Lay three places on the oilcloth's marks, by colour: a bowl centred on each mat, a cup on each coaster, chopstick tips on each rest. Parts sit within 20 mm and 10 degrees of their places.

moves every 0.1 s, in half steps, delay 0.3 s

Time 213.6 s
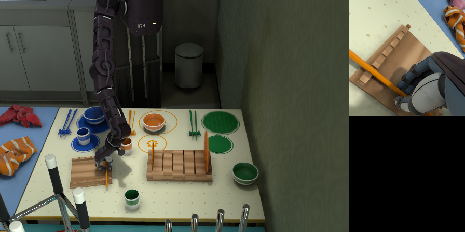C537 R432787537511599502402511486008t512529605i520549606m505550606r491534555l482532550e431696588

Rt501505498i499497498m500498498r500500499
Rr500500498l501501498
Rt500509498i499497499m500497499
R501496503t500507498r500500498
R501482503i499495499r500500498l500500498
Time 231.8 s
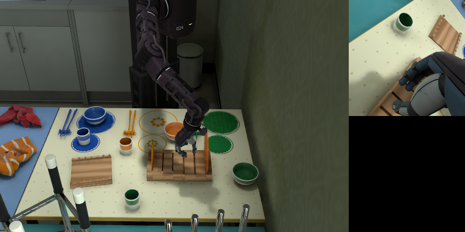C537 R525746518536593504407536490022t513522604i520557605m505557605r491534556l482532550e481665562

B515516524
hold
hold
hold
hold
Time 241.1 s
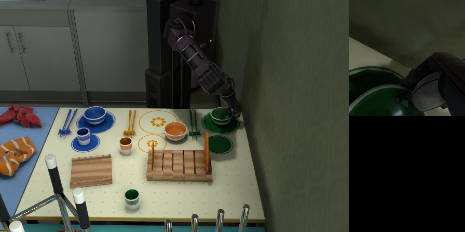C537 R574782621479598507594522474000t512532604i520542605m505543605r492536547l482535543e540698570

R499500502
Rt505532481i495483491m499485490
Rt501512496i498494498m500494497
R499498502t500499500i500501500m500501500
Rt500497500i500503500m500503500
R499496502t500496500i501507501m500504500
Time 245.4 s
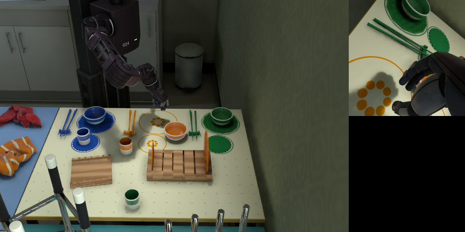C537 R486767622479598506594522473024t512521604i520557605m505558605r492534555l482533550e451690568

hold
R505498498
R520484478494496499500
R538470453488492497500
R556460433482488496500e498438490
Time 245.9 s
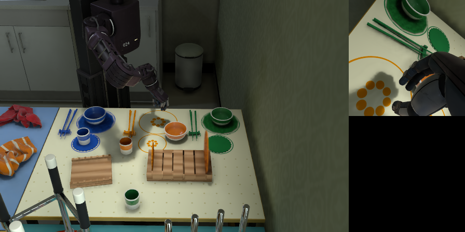C537 R486767622479598506594522473024t512521604i520557605m505558605r492534555l482533550e451690568

R566458420480486496500e502432496
R574458412478484495500e492450492
R574460410478486495500e491464496
R574462406476486494500
R574464406476486494500
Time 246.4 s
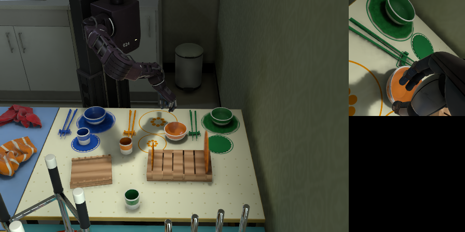C537 R497760608481598493596517479024t512521604i520557605m505558605r492534555l482533550e450678566

R575464409477486492500
R574466410477488492500e502500501
R572470411477488492500e507504503
R566476415480488491500e518502508
R559482426482490492500e519498511
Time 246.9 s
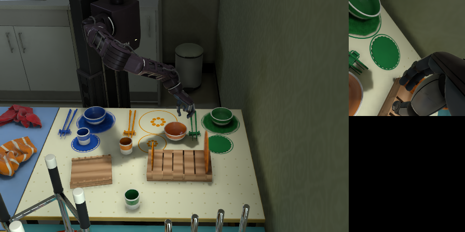C537 R516750582488595472599509489024t512521604i520557605m505558605r492534555l482533550e450669566

R548490440485492494500
R536494459489494495500
R522496475493496497500
R509498489
R503498499e495508498
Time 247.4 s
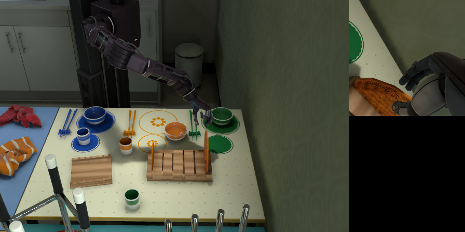C537 R533744560497590456600502498024t512521604i520557605m505558605r492534555l482533550e454670569

hold
hold
R502512496498502499500
R501526492
R500532489500502500500
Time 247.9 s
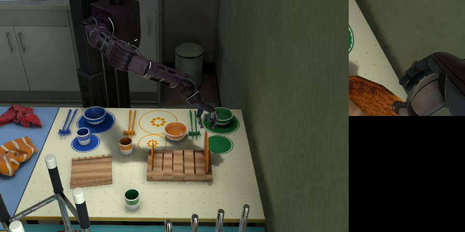C537 R536744556499588453600500499024t512521604i520557605m505558605r492534555l482533550e455672569

R499528487500502500500
R500520491500502500500
R500512496
hold
hold
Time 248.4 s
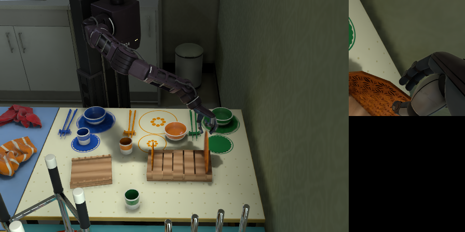C537 R537750553499588453600500498024t512521604i520557605m505558605r492534555l482533550e456677569

hold
Rt500504500i500496500m500495500
R501498503500498500500
Rt500504500i500496500m500495500
R498500504500498500500t500504500i500496500m500494500
R498500504t500504500i500496500m500495500
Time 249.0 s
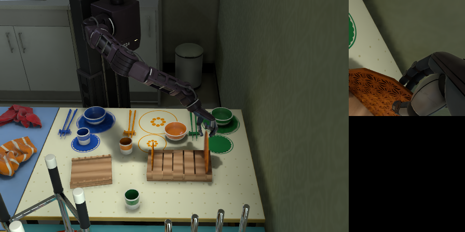C537 R537752552499588453600500497022t512522604i520556605m505556605r492534555l482533550e456678569

Rt500504500i500496500m500494500
Rt500504500i500496500m500494500
Rt500504500i500496500m500494499
Rt500504500i500495500
Rt500499500i500495500m500499499
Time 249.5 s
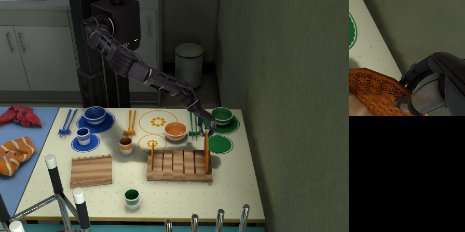C537 R537752552499588453600500499008t513528604i520550605m505548606r492534555l482533550e456678569

Rt500502499i500498500m500498499
R501496503t502519492i498494496m499491495r500500499l500500499
R499480502t505535481i496487492m498484490r500500497l500500498
R498462504t507541472i495481489m497479486
R498452504t507539473m497478485l501500498
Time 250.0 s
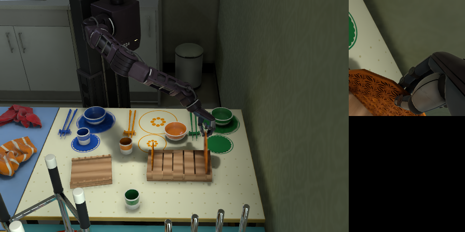C537 R537752552499588453600500499003t512529605i521544606m506544605r492534555l482533550e456678569

R499450502r500500498l501501498e496464498
R501458503t507538474r500500498e494468499
R500472504i496481489r500500498l500500498e497476501
R498488504
R499494502t506538474i496480488r499500498l500500498
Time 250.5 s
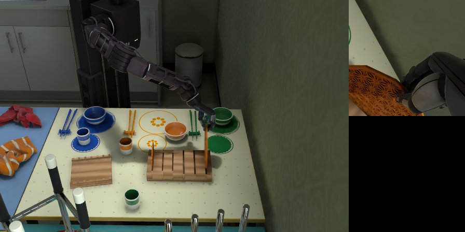C537 R537743552499588453600500499000t513533603i519544605m505543605r492534552l483533547e455672569

hold
hold
R501498527r500501498l500501499
R500498555
R501498577
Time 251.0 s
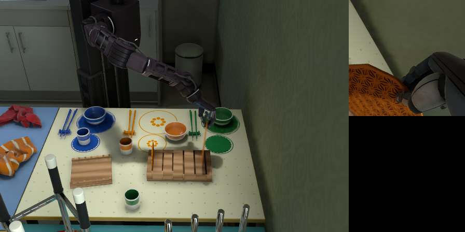C537 R536740552499588453600500499000t513533603i519544605m505543605r492534549l482534544e454669569

R501498588
R501498592t505537475i496480489m497479484r500501499l500501499
R499498591e529494519
R495496592501498503500
R486492590504496506500
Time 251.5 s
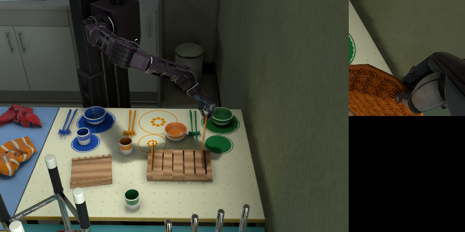C537 R537740566499588453600500499000t513533603i519544605m505543605r492535547l482535543e456669570

R470484587510496513500
R451478581514494522500
R430482574519492530500e493464501
R416492572522490538500e489464500
R407506573523492543500e494480499
